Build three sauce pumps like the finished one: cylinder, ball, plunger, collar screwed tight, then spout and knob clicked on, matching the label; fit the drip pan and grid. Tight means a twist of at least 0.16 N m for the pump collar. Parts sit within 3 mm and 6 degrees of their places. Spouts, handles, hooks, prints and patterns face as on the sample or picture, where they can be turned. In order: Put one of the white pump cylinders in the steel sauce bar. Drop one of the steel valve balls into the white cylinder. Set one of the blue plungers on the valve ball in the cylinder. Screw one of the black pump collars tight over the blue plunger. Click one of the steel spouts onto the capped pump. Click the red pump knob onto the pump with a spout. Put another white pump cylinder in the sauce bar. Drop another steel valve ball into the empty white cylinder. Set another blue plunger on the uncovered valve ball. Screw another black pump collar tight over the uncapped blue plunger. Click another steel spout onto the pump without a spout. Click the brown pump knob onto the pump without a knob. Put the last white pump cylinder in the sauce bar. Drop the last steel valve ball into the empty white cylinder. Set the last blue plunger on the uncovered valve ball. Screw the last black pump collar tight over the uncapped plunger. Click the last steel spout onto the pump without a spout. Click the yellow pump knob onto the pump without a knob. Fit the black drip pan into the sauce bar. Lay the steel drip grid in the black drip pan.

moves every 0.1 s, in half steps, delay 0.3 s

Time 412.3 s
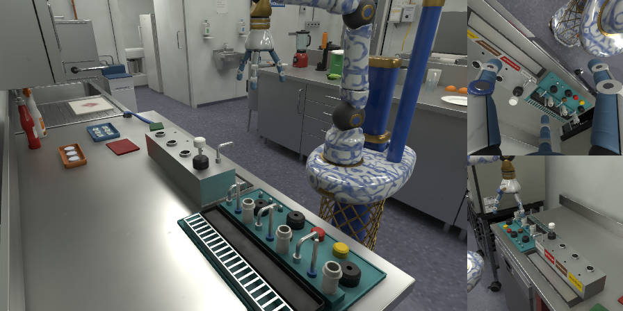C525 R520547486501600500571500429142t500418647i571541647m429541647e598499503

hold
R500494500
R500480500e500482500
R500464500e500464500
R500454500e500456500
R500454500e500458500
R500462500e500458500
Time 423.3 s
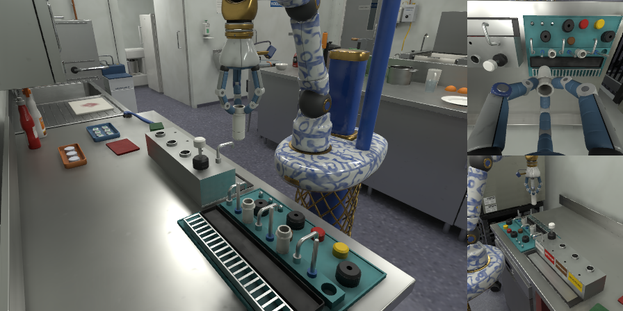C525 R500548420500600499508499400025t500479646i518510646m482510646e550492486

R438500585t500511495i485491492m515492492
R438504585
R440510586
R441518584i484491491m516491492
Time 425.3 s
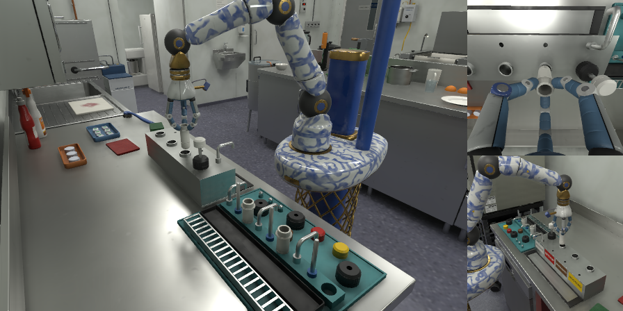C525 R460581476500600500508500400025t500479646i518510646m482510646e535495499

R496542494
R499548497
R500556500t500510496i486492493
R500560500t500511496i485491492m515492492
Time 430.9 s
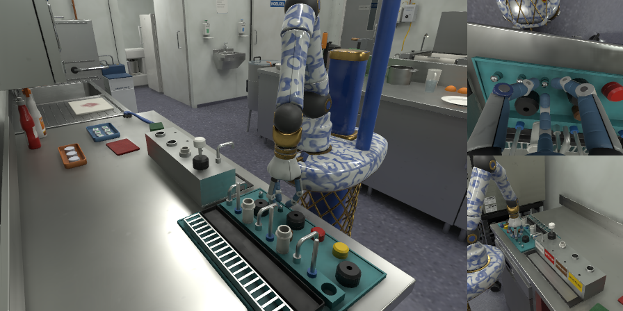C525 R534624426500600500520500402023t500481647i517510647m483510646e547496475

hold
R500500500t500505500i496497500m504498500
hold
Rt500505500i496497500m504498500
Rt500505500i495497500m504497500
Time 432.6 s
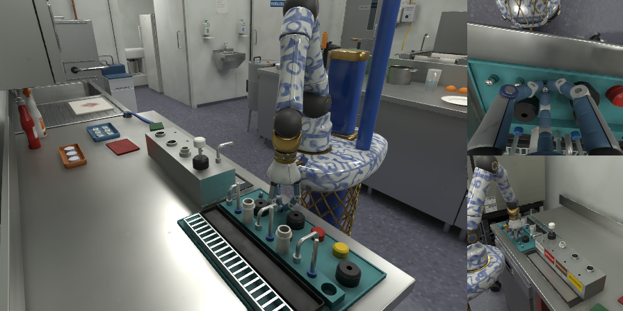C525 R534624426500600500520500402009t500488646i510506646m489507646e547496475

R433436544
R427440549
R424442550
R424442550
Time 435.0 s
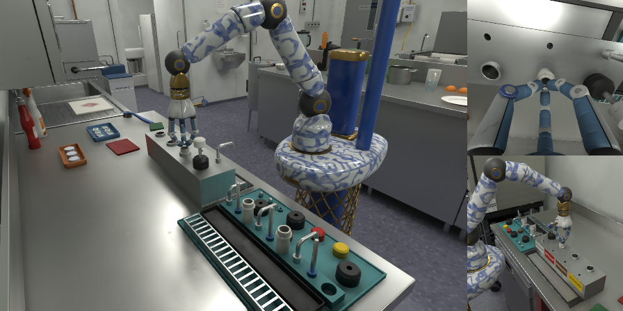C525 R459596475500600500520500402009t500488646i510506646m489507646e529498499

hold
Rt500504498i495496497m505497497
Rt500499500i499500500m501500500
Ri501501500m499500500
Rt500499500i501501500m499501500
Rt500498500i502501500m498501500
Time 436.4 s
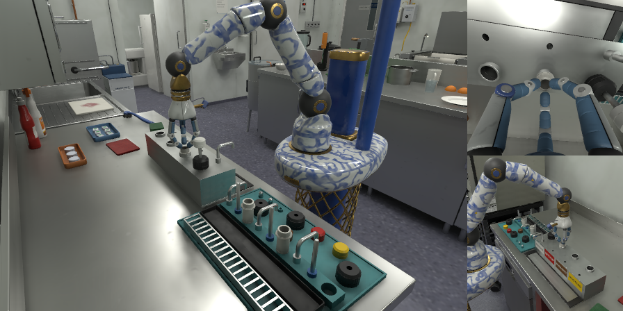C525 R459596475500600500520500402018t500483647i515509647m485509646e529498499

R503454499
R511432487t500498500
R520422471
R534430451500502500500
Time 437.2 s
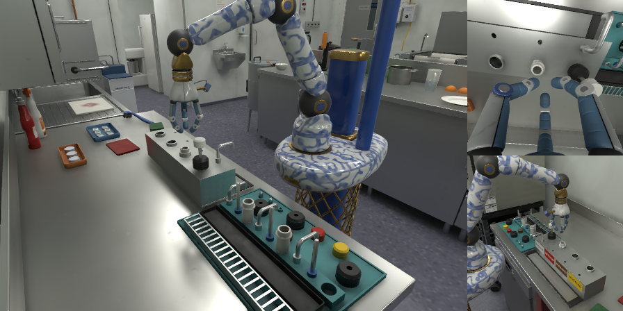C525 R465578467499600500519500402023t500480647i517510647m483510646e540493498

R562500415498502499500
R559506416498502499500
R559510416498504499500
R560514414
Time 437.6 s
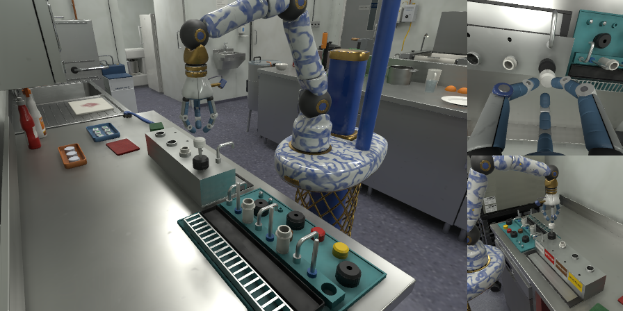C525 R478574449499600501517501402023t500480647i517510647m483510646e545492493

R559516416500502500500
R559516416501504498500
R559516416498504499500
R561516417498502499500
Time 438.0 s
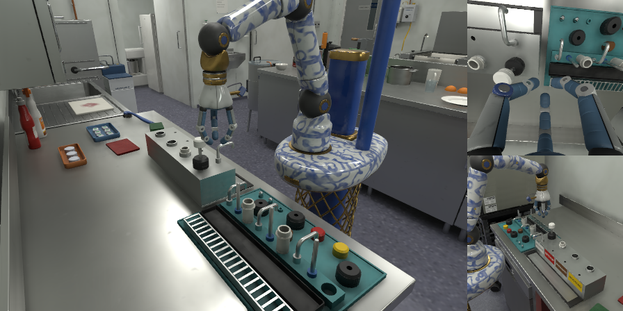C525 R491577431499600500515500401023t500480647i517510647m483510647e546493488

R562516415498502499500
R560516414498504499500
R557516415498504499500
R559516416
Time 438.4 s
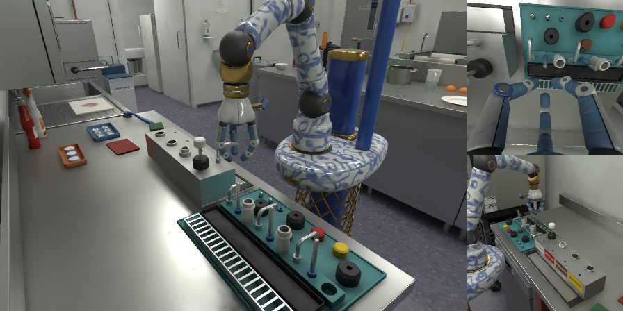C525 R505580413500600501513501401023t500480647i517510647m483510647e545495479

R559516416498502499500
R559516416498504499500
R559516416
R559516416498502499500
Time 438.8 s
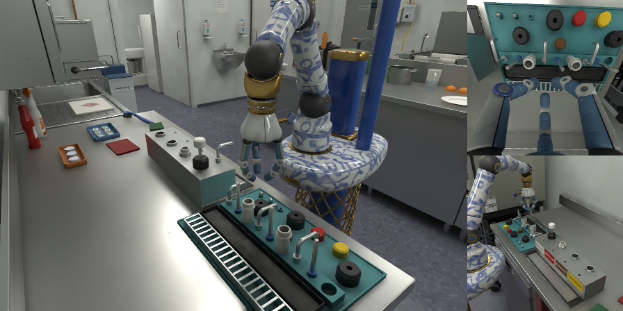C525 R518584394500600501510501401023t500480647i517510647m483510647e544501467

R559516416
R558520420498502499500
R550524427
R532530452
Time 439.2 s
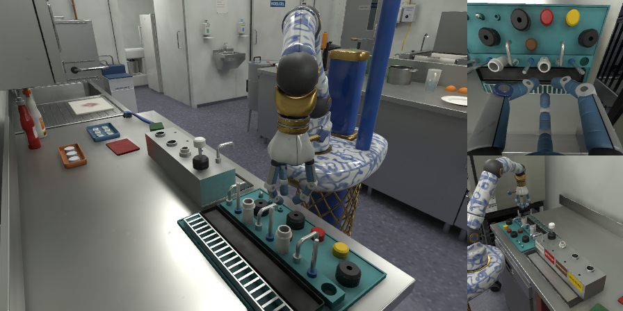C525 R531588376500600501508501400023t500480647i517510647m483510647e546510453

R514532480
R504520495
hold
hold
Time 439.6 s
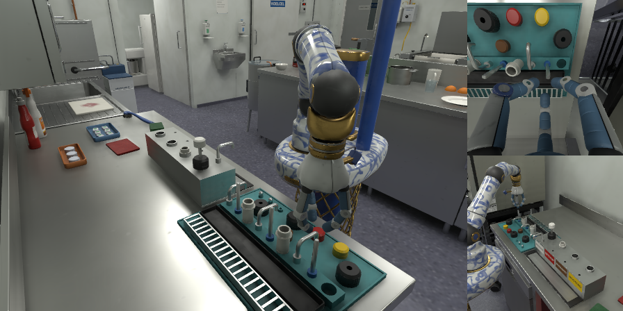C525 R541594363500600501508501400023t500480647i517510647m483510647e549518444

hold
hold
R501518503
R501536503t500503500i497498500m502499500
R502546501t500503499i495497498m504498499
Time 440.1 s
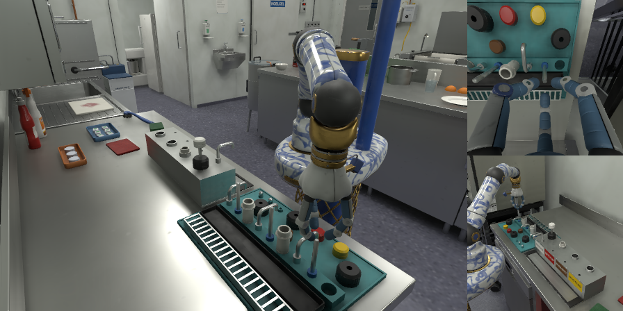C525 R541596363500600500508500400023t500480647i517510647m483510647e549518444

R500546500t500502500i498499500m502499500
R500538500t500503499i496498498m504498498
R500526500t500500501i501500500m500500501
R502514501
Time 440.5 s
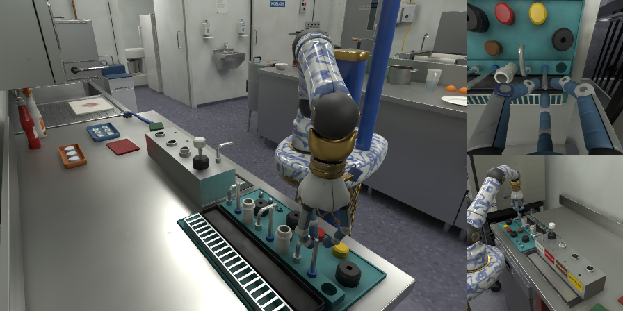C525 R541604363500600500508500400018t500483646i514508646m485509646e548520442

Rm499501501
Ri501501501
Rt500504500i499500501m503498500
Rt500506500i497498501m504497500
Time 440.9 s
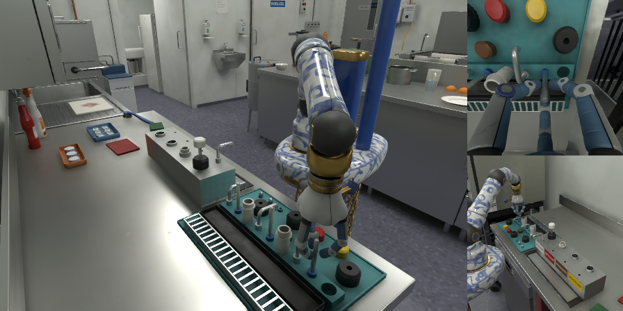C525 R541609363500600500508500400017t500483647i514508646m486508647e548521442

Rt500506499i496498500m504497500
Rt500506500i495497500m505497500
Rt500506500i495497500m505497500
Rt500501500i495497500m501500500
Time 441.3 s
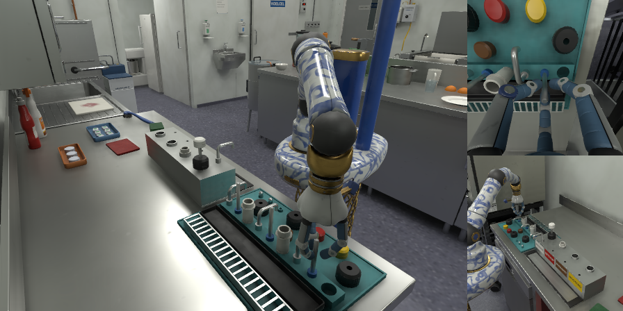C525 R541609363500600500508500400010t500488647i513507647m488506647e548521442

Rt500503498i495497497m505497497
Rt500507495i490495493m510494493
Rt500510494i488493491m514493491
Rt500508496i490495494m511495494
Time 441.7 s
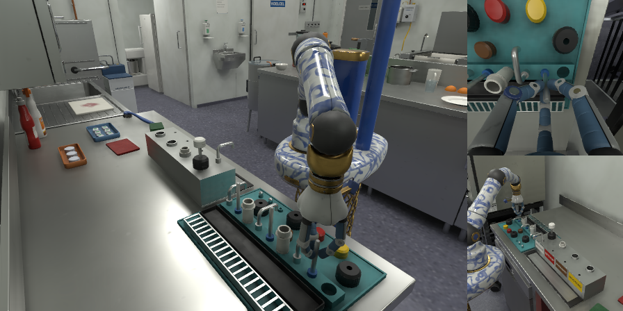C525 R541608363500600500508500400007t500489648i510506648m489506648e548521442

hold
hold
R499476502
R499452502i489494494m511494494
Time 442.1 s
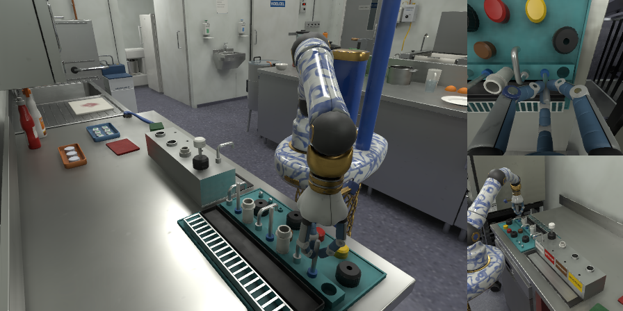C525 R541609363500600500508500400005t500491646i510506646m491505646e548521442

R495430507t500508496
R490416515i488494493m512494493
R476412534t500510495i487493492m514493492
R465416551i486493492
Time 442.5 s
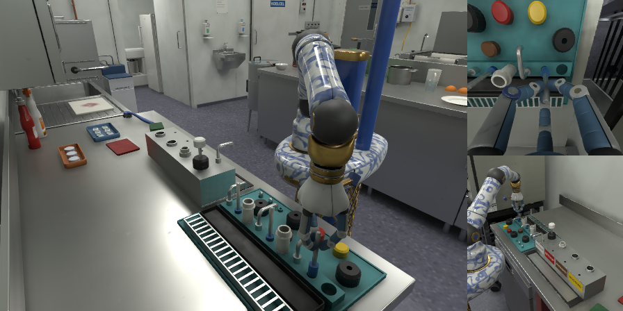C525 R541600364500600500508500400005t500491646i510506646m491505647e548518444

R456426562
R451436571502500501500
R446446577
R442454580
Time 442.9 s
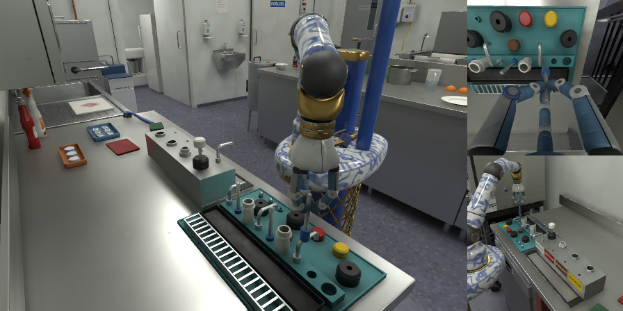C525 R534582373500600499508499400004t500491646i510506646m491505647e547508454

R442462582
R441466584
R440470586
R438472585
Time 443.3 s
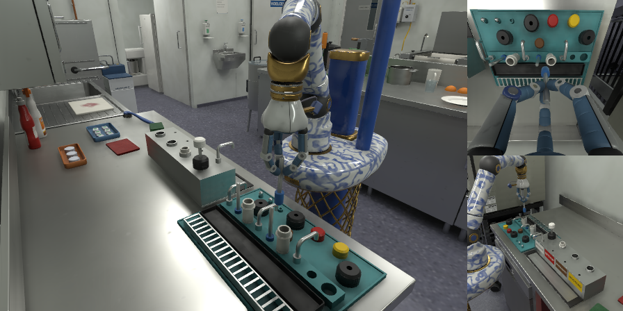C525 R521571390500600499508499400004t500491646i510506646m491505647e547499468

R438474585
R440474586502500501500
R440474586
R438476585
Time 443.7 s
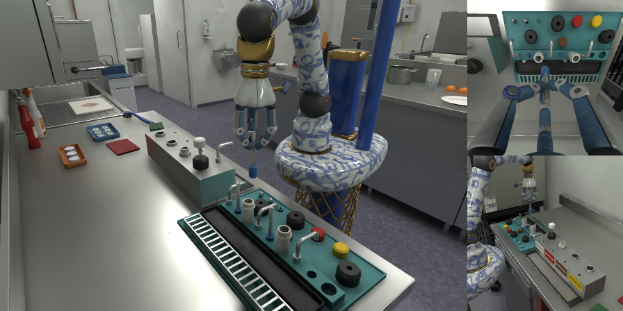C525 R508565408500600499508499400004t500491646i510506646m491505647e548494480

R438476585
R438478585m515494492
R438478585
R438480585
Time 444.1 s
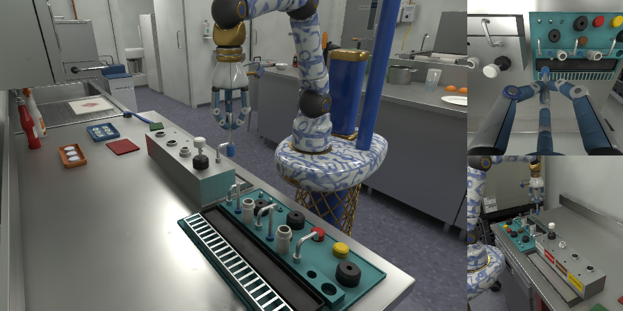C525 R494560427500600499508499400004t500491646i510506646m491505647e549491488

R438484587
R438490587
R438498587
R438506585
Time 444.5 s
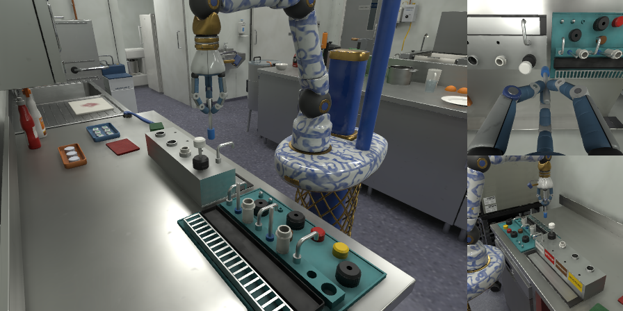C525 R480555446500600499508499400004t500491646i510506646m491505647e548491493

R441520584e470508522
R442536580
R453560565
R467576545
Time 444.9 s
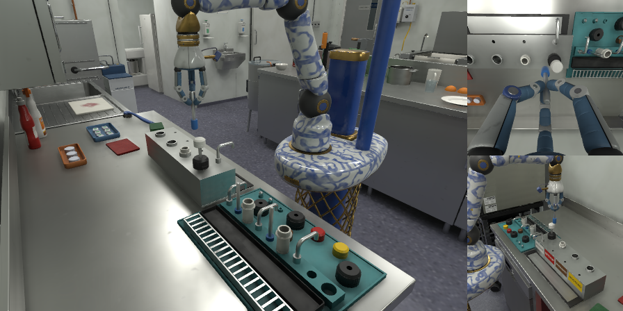C525 R467557464500600499508499400004t500491646i510506646m491505647e542492497

R484568524
R494550509
R500524500
R501508498
